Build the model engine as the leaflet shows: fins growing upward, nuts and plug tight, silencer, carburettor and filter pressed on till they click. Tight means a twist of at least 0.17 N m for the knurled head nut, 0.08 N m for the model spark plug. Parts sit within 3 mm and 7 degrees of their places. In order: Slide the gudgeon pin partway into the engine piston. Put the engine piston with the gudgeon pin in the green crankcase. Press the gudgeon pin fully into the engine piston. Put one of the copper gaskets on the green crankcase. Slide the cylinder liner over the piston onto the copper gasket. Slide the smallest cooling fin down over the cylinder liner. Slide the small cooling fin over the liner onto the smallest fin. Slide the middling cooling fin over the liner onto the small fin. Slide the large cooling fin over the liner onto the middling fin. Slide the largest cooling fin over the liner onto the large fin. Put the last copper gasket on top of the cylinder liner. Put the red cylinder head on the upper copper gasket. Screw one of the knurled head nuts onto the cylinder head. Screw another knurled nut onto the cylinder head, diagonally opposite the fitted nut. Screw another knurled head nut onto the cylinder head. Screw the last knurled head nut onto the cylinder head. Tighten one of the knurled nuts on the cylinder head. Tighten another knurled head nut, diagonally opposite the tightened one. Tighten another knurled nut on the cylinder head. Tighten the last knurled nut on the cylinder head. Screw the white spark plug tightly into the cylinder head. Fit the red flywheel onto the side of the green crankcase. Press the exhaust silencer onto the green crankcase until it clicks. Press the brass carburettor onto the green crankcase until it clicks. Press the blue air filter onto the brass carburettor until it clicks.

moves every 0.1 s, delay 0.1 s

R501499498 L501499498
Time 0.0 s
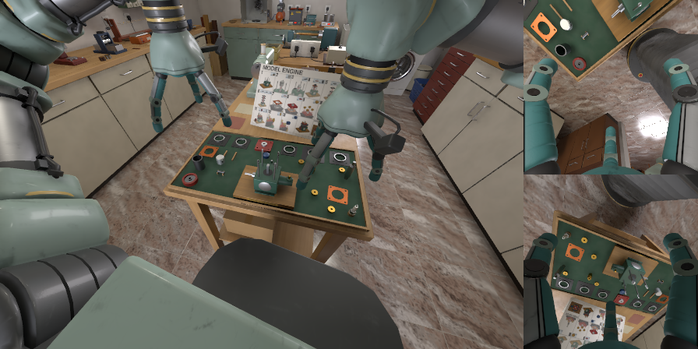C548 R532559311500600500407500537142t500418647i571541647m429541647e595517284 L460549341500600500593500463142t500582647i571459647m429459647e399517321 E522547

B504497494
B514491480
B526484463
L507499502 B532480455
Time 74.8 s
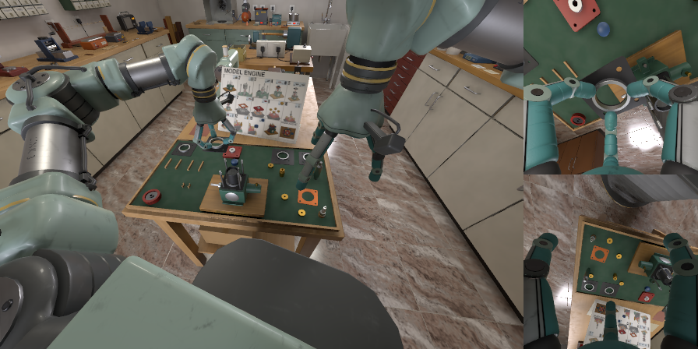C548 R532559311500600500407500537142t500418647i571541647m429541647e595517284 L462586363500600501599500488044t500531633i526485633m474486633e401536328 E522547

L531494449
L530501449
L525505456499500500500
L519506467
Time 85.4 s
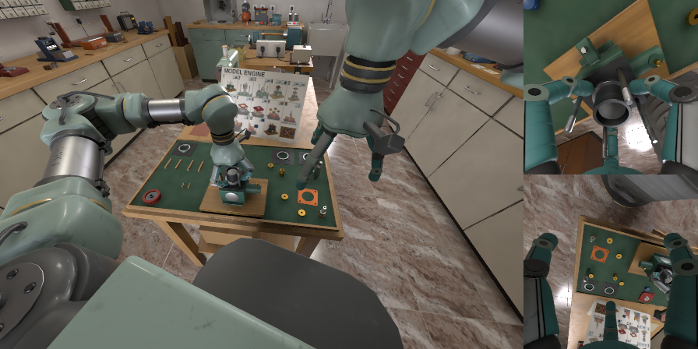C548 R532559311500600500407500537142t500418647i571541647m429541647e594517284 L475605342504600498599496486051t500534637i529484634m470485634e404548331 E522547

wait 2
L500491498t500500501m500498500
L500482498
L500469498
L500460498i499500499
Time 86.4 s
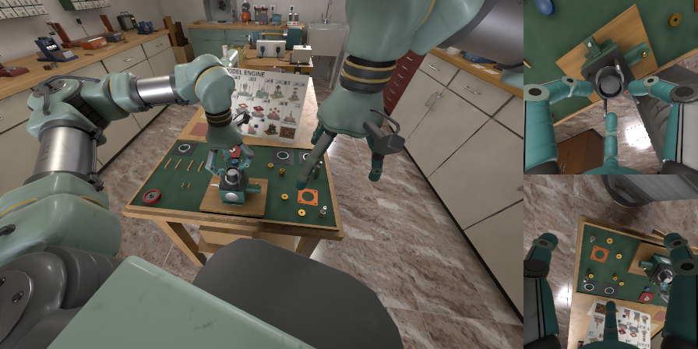C548 R532559311500600500407500537142t500418647i571541647m429541647e594517284 L474588342504600498599496486050t500533636i529484634m470483635e404538331 E522547

L501483498
Lt500501500
Lt500501500i501500501
Lm500500501
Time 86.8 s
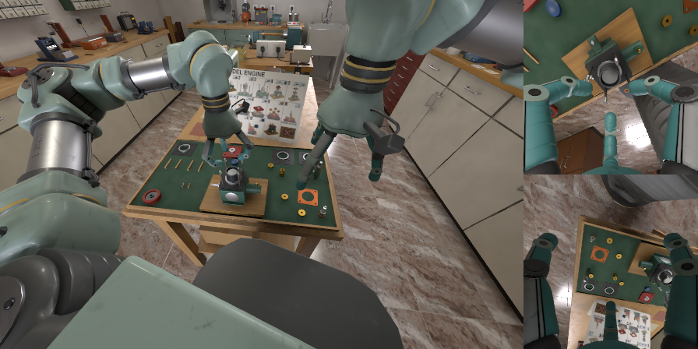C548 R532559311500600500407500537142t500418647i571541647m429541647e594517284 L475583342504600498599496486052t500534636i529483635m470482635e405536330 E522547

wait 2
B500500496
B500498484
B501497466
B501495449
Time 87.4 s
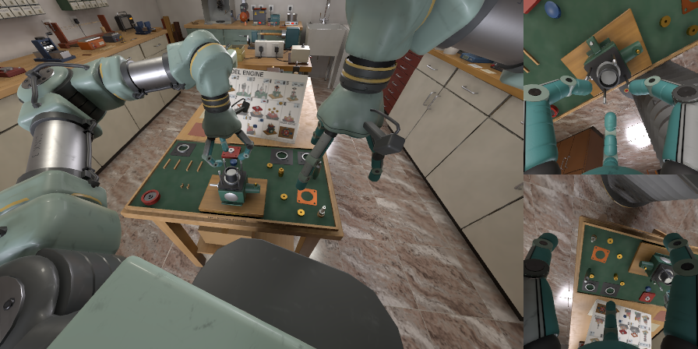C548 R532559311500600500407500537142t500418647i571541647m429541647e597517283 L475583342504600498599496486053t500535636i530483636m470482636e407536332 E522547

B502494437
B502492430
B502493429
B501493433
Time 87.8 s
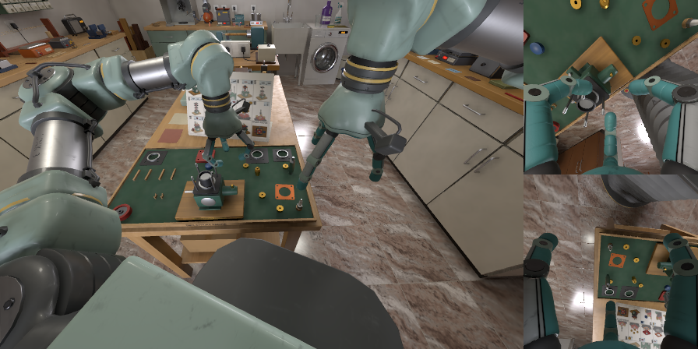C548 R532559311500600500407500537142t500418647i571541647m429541647e595517284 L475583342504600498599496486053t500535636i530483636m470482636e405536330 E522547

B501494443
B501496458
B500498476
L499499500
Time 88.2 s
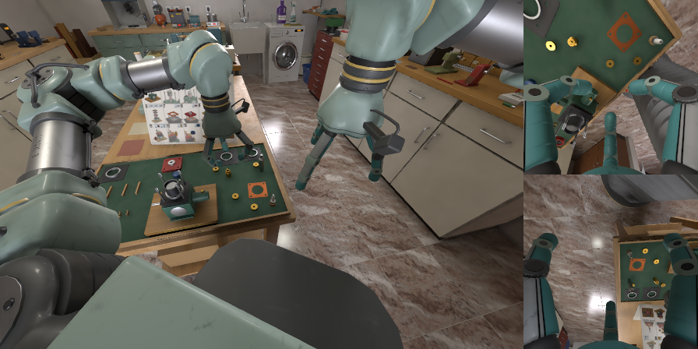C548 R532559311500600500407500537142t500418647i571541647m429541647e594517284 L474583342503600498599496486053t500535636i530483636m470482636e404536330 E522547

hold
hold
hold
hold
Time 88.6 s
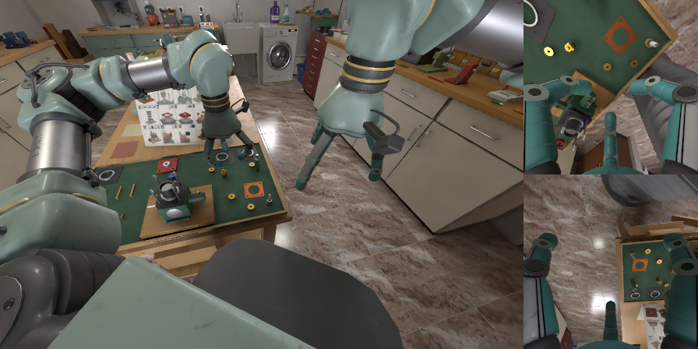C548 R532559311500600500407500537142t500418647i571541647m429541647e595517284 L474583342504600498599496486053t500535636i530483636m470482636e405536330 E522547

hold
E508499
E532498
E566495
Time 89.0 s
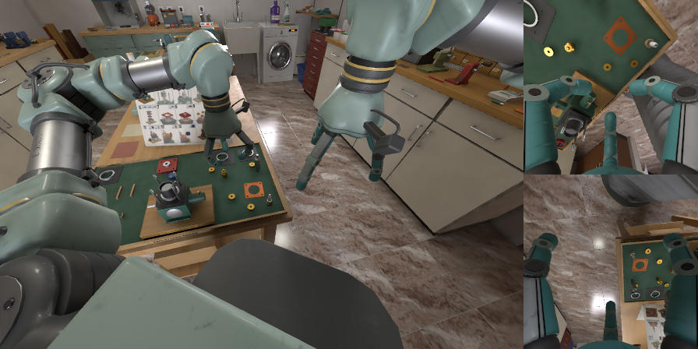C548 R532559311500600500407500538142t500418647i571541647m429541647e595517284 L475583342504600498599496486053t500535636i530483636m470482636e405536331 E522547

E597493
E615492
E613492
E591494
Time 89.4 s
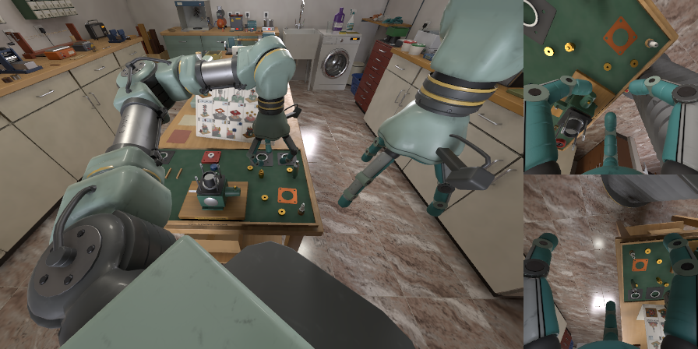C546 R560560292500600500428500569142t500418647i571541647m429541647e608518244 L519584342503600497587496450053t500535636i530483636m470482636e450536358 E544546

E557496
hold
hold
hold
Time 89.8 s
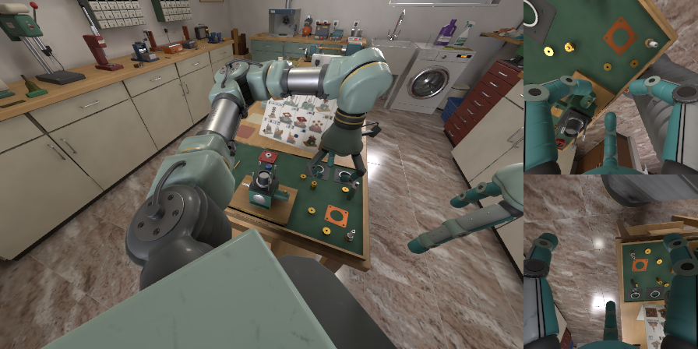C545 R574560274500600500448500585142t500418647i571541647m429541647e609518215 L547584333502600496571496430053t500535636i530483636m470482636e484537365 E558545

hold
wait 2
L504503504500499500500t500501500i501500501m499500500
L510509510500497500500
L520517520501495500500
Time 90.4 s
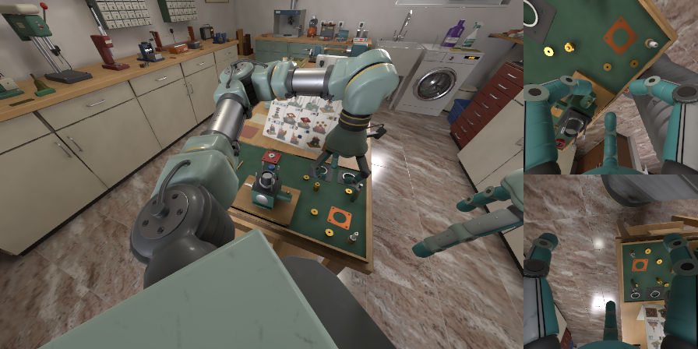C545 R575560273500600500448500586142t500418647i571541647m429541647e609518215 L548584333502600496571496430054t500535636i530483636m470482636e485537365 E559545

L527523527501493501500
L533528532501491501500
L535531535501490501500
L536532537502490500500
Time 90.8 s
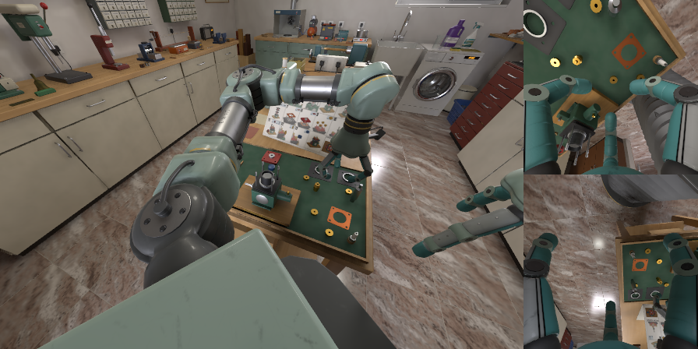C545 R575560274500600500448500586142t500418647i571541647m429541647e609518214 L556591341501600497576497435055t500536636i531483637m469482636e489540365 E559545

L537532537502490500500
L537532537502490500500
L537532537502490500500
L537532538502490500500
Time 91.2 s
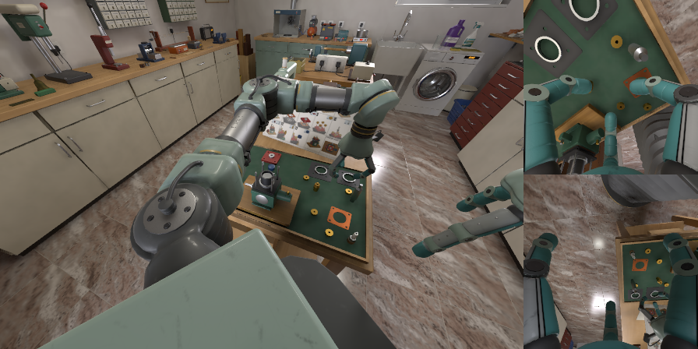C545 R575560273500600500448500586142t500418647i571541647m429541647e608518214 L568603354500600498583499444055t500536636i531483637m469482636e498545364 E559545

L537531538502490500500
L535530535501490500500
L532527531502491499500
L525521524502493499500
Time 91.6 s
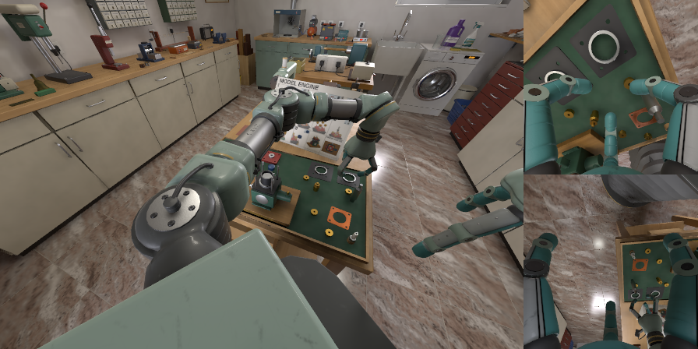C545 R575560273500600500448500586142t500418647i571541647m429541647e608518214 L581614367499600499589500454055t500536636i531483637m469482636e511551359 E559545

L518514517
L510506509501498500500
L504502503
hold
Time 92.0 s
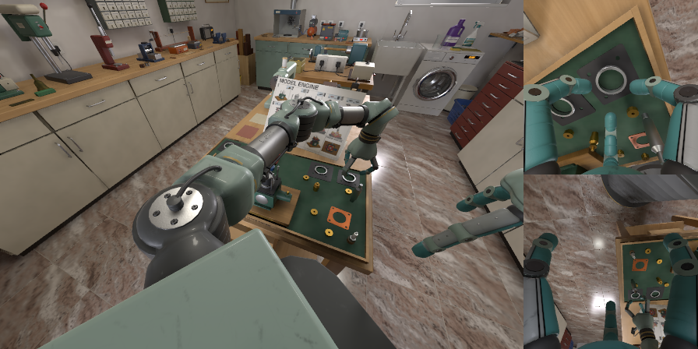C545 R574560273500600500448500586142t500418647i571541647m429541647e608518214 L588620375500600500592500460055t500536636i531483637m469482636e520555354 E559545

hold
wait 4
L500497498
hold
hold
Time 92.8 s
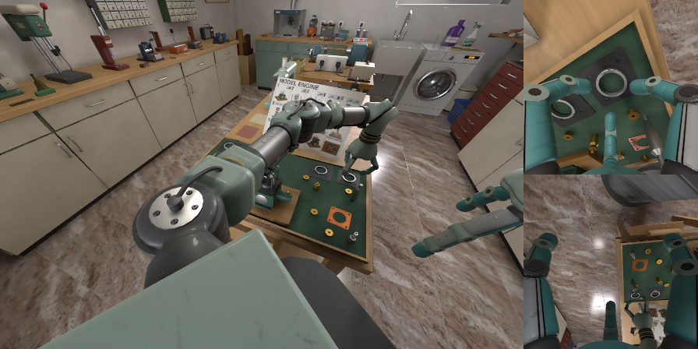C545 R574560273500600500448500586142t500418647i571541647m429541647e608518214 L588620375500600500592500460055t500536636i531483637m469482636e521555354 E559545

hold
L500506498500500499500
L500513497
L500518497
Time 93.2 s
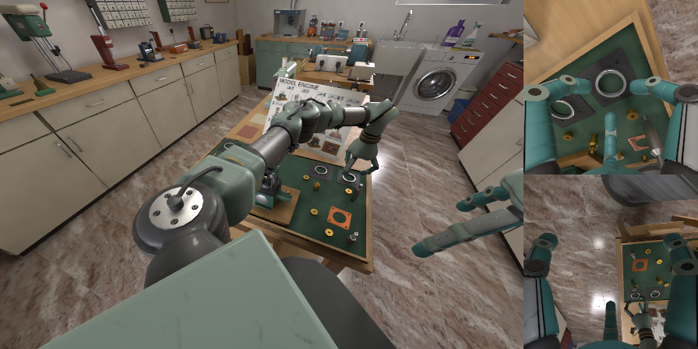C545 R574560273500600500448500586142t500418647i571541647m429541647e608518215 L589621375500600500592500460055t500536636i531483637m469482636e521555353 E559545

L500518498
L500516498
L499515498
L500509498
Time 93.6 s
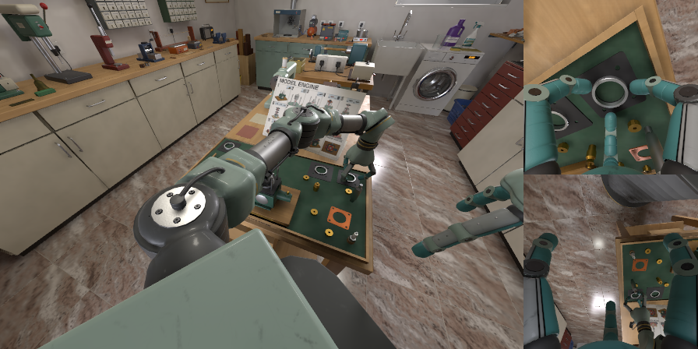C545 R574560273500600500448500586142t500418647i571541647m429541647e608518214 L589628375500600500592500460055t500536636i531483637m469482636e522559353 E559545

hold
hold
Lt500497498i496502496m504502496
Lt500494496i495502496m505503496
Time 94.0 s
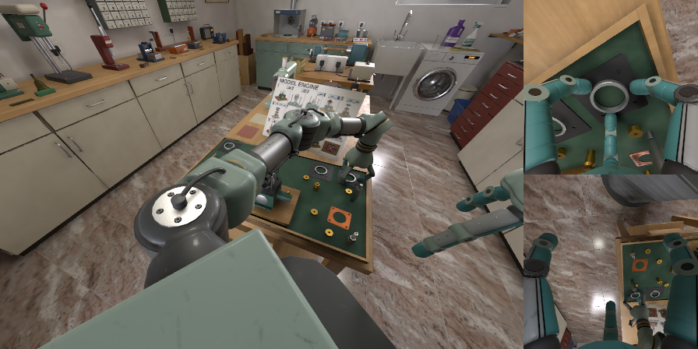C545 R574560273500600500448500586142t500418647i571541647m429541647e608518215 L589630375500600500592500460055t500535636i531483637m469482636e522560353 E559545

Li496502497
Lt500498498i500500499m499500500
Lt500502502i498501499m502501499
Lt500500502i495503498m505503498
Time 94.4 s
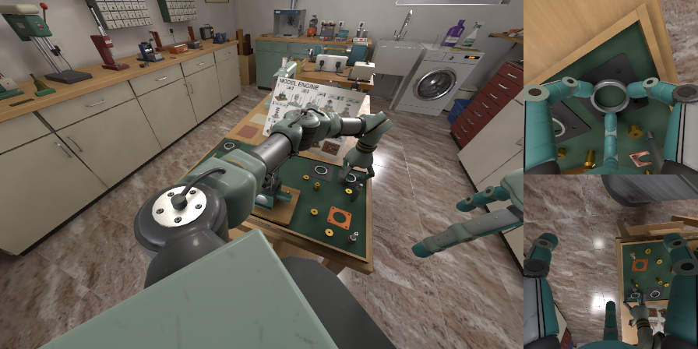C545 R574560273500600500448500586142t500418647i571541647m429541647e608518214 L589630374500600500592500460047t500531633i528484633m472484633e522561353 E559545

hold
Lt500497498i495503498m506503498
Lt500496497
L499499498i495503498
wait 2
L497495498
L495490497
L487482495
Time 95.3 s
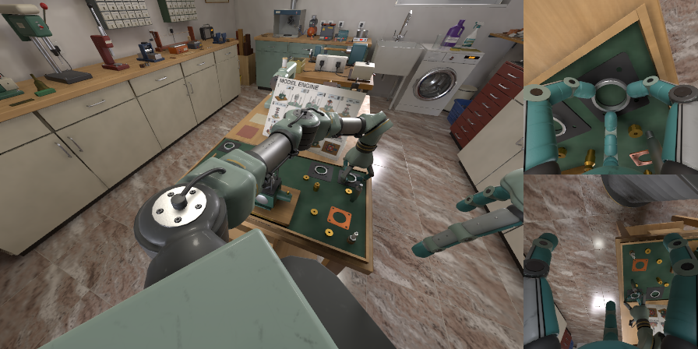C545 R575560273500600500448500586142t500418647i571541647m429541647e608518215 L589629374500600500592500460044t500531633i526485632m474485632e522560353 E559545

L477474492i493503497m506504497
L464468488
L454463485t500495498i492504496m508504496
L447462482
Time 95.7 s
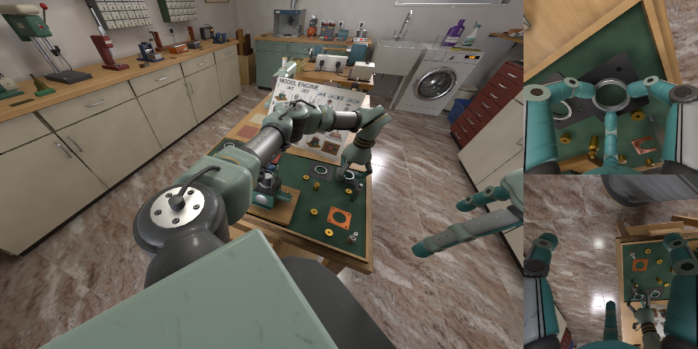C545 R574560273500600500448500586142t500418647i571541647m429541647e608518214 L581621372501600500592499460044t500531633i526485632m474486632e508554360 E559545

L444461481t500494498i491505495m510505495
L443461481
L443461481
L443462481
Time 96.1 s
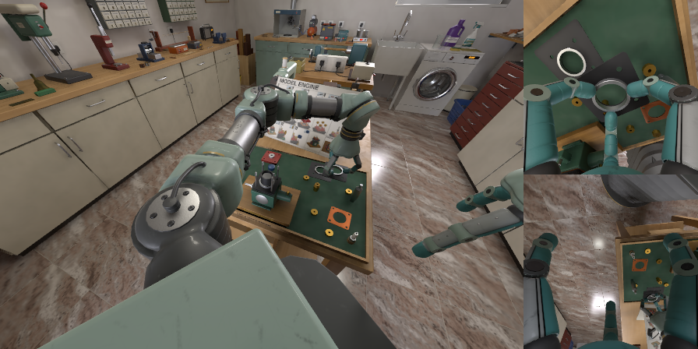C545 R575560273500600500448500586142t500418647i571541647m429541647e609518214 L563609366501600501592499460044t500531634i526486632m474486632e489547366 E559545

L443462481
L443462481
L443462481
L442464480
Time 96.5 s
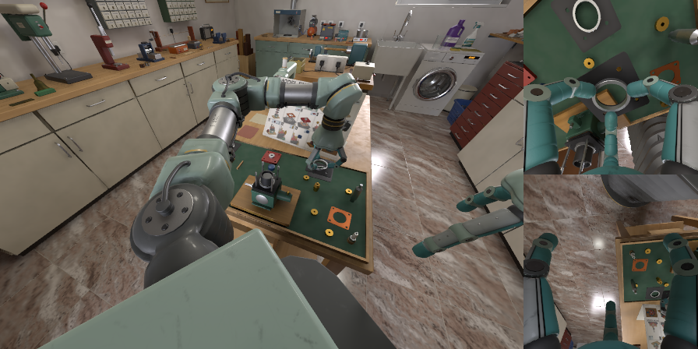C545 R575560273500600500448500586142t500418647i571541647m429541647e609518214 L546598361501600501592499460044t500531634i526486632m474486632e475544367 E559545

L440467480
L438475479
L436484479
L438494479
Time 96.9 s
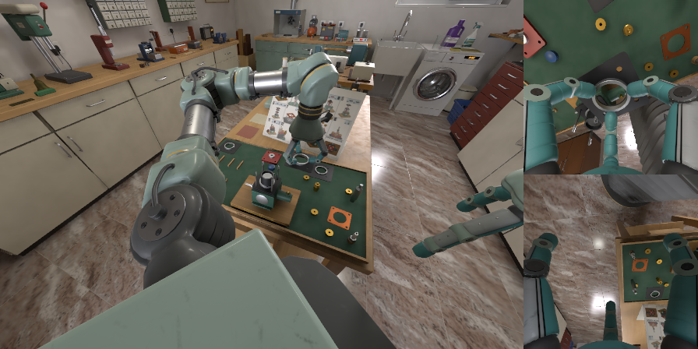C545 R575560273500600500448500586142t500418647i571541647m429541647e609518214 L524587354501600500592499460044t500531634i526486632m474486632e453542364 E559545

L442500481
L454504485
L467505489
L482503493
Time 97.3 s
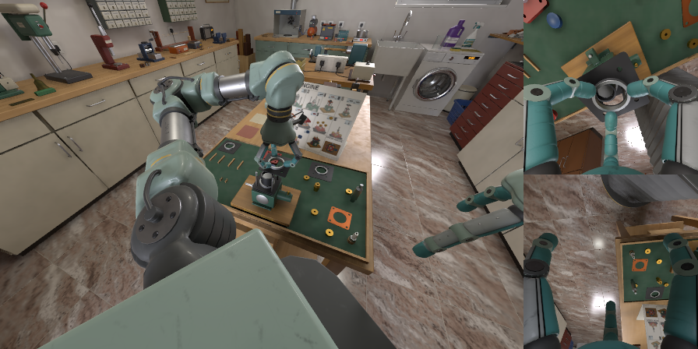C545 R575560273500600500448500586142t500418647i571541647m429541647e609519214 L507587349501600500592499460044t500531634i526486632m474486632e440546361 E559545

L492501496
hold
hold
hold
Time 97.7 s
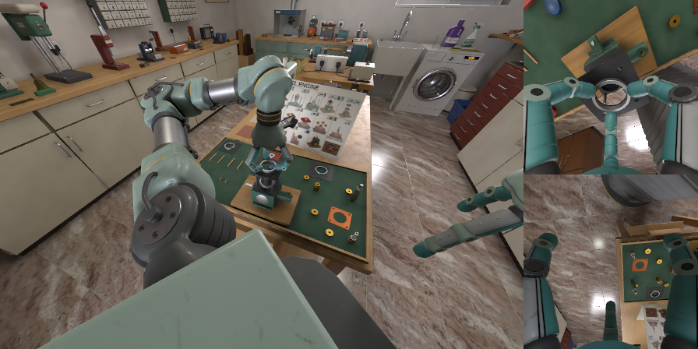C545 R575560273500600500448500586142t500418647i571541647m429541647e609519214 L503588348501600500592500460044t500531634i526486632m474486632e436548359 E559545

L499501499499500499500
L499503500
L499505500
L499506499
hold
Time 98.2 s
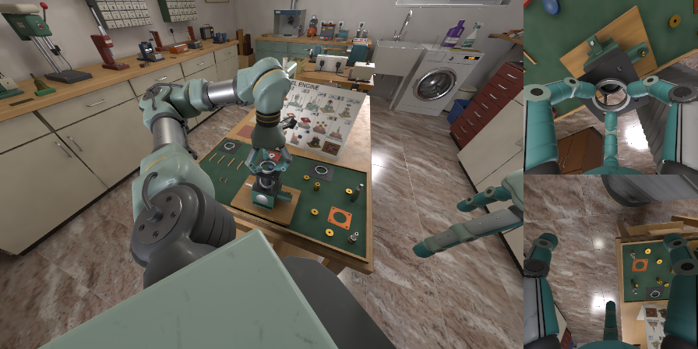C545 R575560273500600500448500586142t500418647i571541647m429541647e609519214 L502590348501600499592498460044t500531634i526486632m474486632e435548359 E559545

hold
hold
hold
L500505500
L500510500
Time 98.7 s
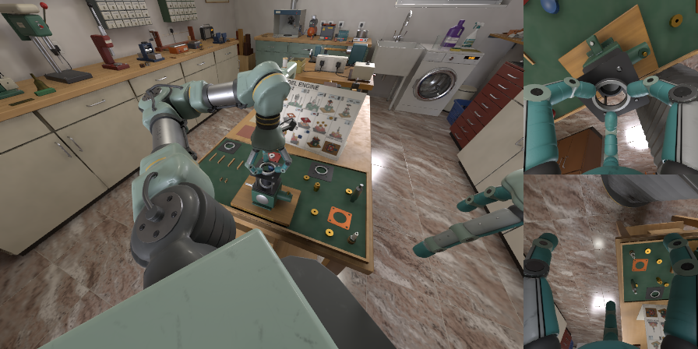C545 R575560273500600500448500586142t500418647i571541647m429541647e609519214 L502591348501600499592498460044t500531634i526486632m474486632e434549358 E559545

L499513500
L499511499
L499508499
L499507499
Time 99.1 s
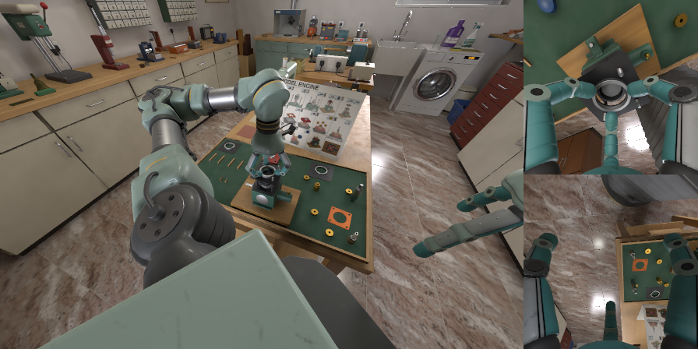C545 R575560273500600500448500586142t500418647i571541647m429541647e609519214 L502595348501600499592499460044t500532634i526486632m474486632e434550358 E559545

hold
hold
hold
hold
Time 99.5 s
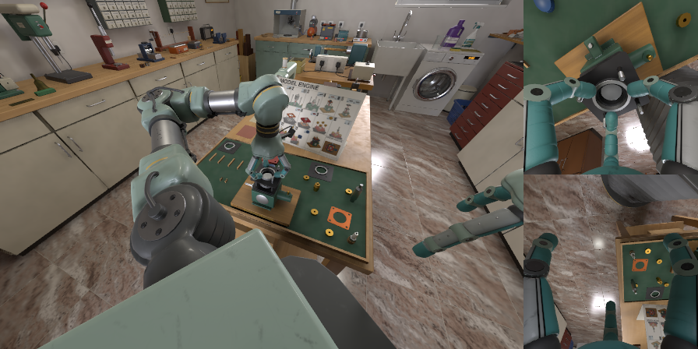C545 R575560274500600500448500586142t500418647i571541647m429541647e609518214 L502597348501600499592499460044t500532634i526486632m474486632e433550358 E559545

L500504498
L500509497
L499512497
L499512498
L499510499
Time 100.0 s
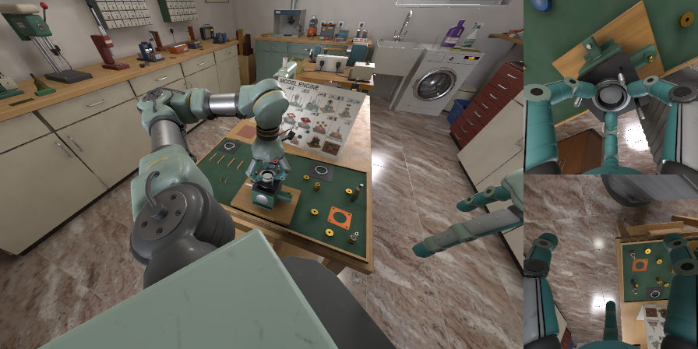C545 R575560274500600500448500586142t500418647i571541647m429541647e609518214 L502600348501600499592499460044t500532634i526486632m474486632e433551358 E559545

L500508499t500495498i493503497m507503496
L500505499t500498499i497501499m503501499
Lt500501501i501500500m499500500
Lt500502503i502499501m498499501
